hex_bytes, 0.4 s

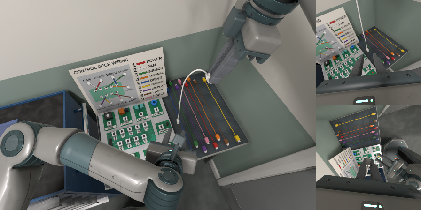R 129 332 271, -22 98 2, -9 0 -100, 15. L 37 547 192, 17 69 70, 97 -1 -23, 36. Base. Camera 805, -4 87 49, 100 5 0

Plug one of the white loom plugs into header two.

7FC83A7F581B7BF89BFFE8057FC804800800800B7E800800800
